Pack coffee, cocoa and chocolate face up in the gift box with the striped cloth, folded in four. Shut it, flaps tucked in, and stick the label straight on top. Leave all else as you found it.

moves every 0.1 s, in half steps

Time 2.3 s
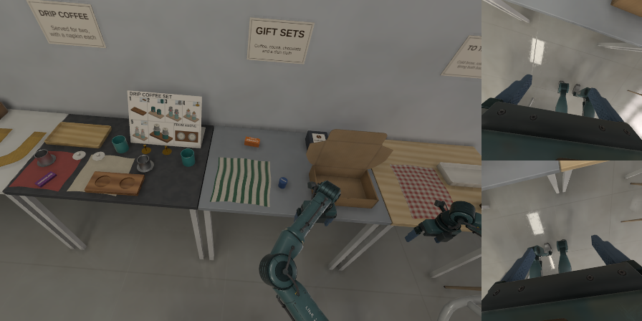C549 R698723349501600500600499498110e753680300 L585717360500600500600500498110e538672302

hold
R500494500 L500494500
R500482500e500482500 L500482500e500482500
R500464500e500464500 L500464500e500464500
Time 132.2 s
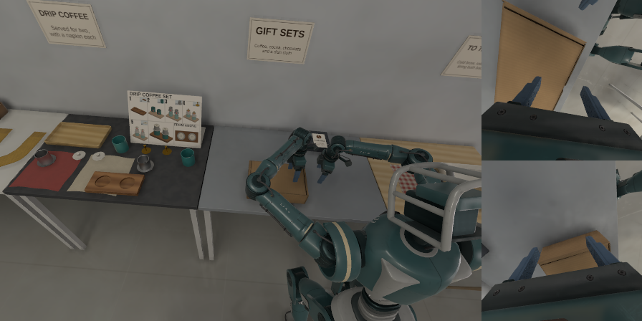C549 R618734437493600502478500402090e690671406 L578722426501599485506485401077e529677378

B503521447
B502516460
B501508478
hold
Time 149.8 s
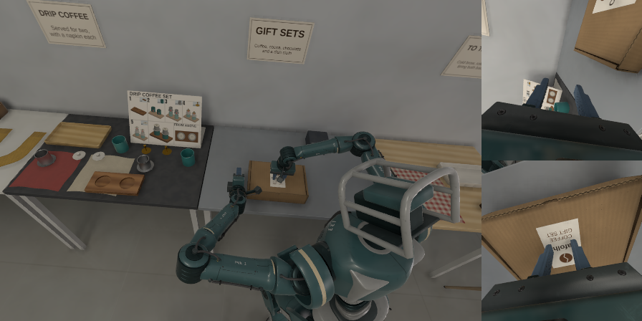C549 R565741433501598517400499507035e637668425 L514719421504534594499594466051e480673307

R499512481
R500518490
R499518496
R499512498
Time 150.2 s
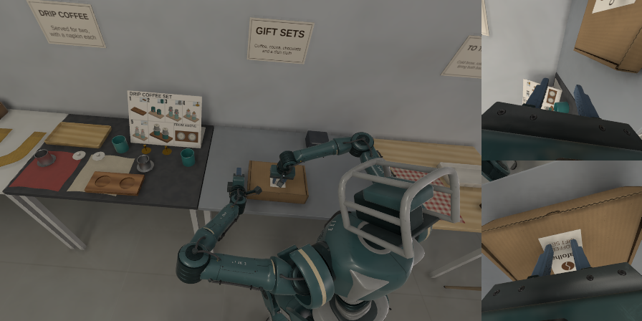C549 R565744430501598517400499508035e636669425 L514719421504534594499594466051e480674307

hold
hold
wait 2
R499484498500500500535
R502462499
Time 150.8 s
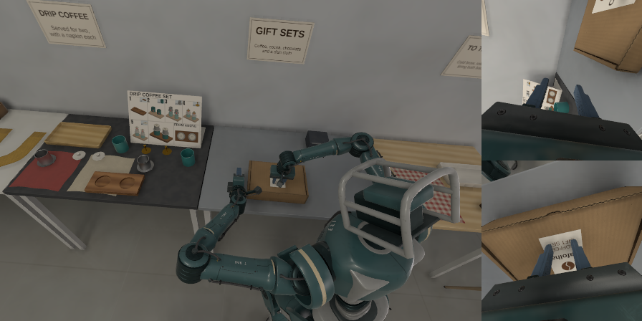C549 R565743430501598517400500508040e636668425 L514719421504534594499594466051e480674307

R512446497500496500500
R526448492498492501500
R549452486498486501500
R569456480500480500500e575464504
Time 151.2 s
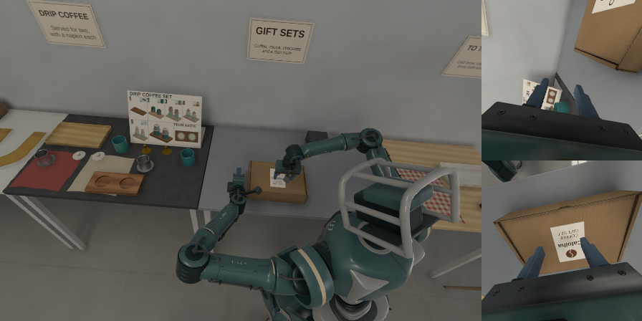C549 R571731428500599517400499501070e644662426 L514719421504534594499594466051e480674307

R578456476500476500500
R581458474500476500500
R581460474500476500500
R576462477499478498500
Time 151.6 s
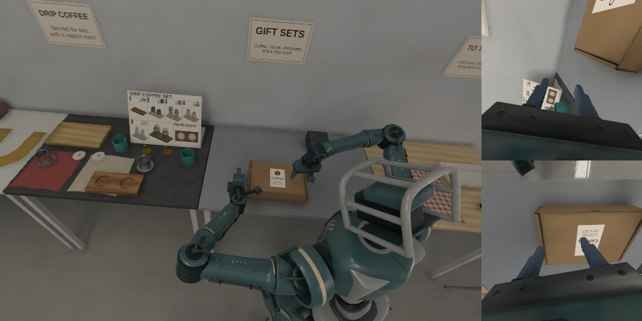C549 R588722423496598517401499483070e664657425 L514719421504534594499594466051e480673307

R564468480499482498500
R544478487501486497500
R523488491
R506496498500498500500
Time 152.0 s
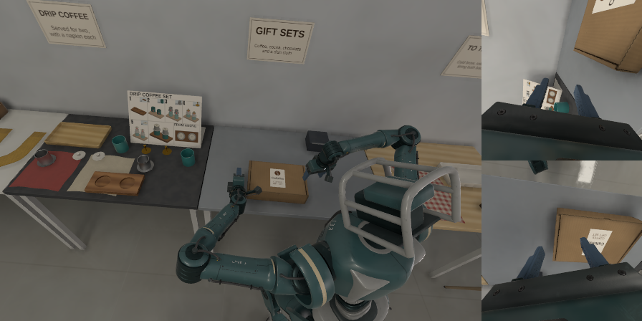C549 R598717419495598517404500473070e675656423 L514719421504534594499594466051e480673307

hold
hold
hold
hold
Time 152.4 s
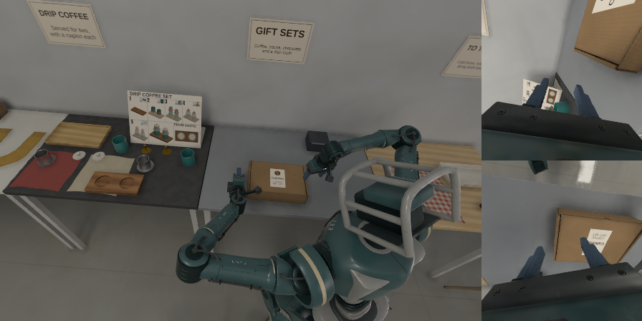C549 R598717419495598517404499473070e675656423 L514719421504534594499594466051e480673307

hold
hold
hold
hold
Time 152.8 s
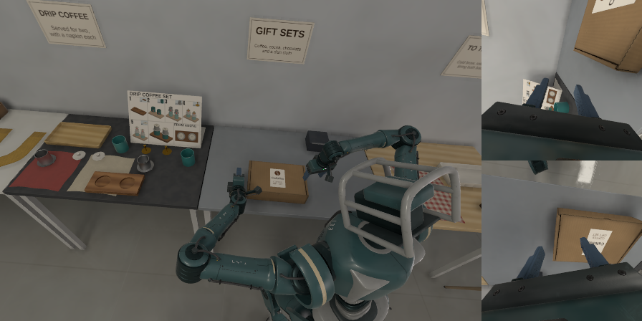C549 R598717419495598517404500473070e675656423 L514719421504534594499594466051e480673307

done
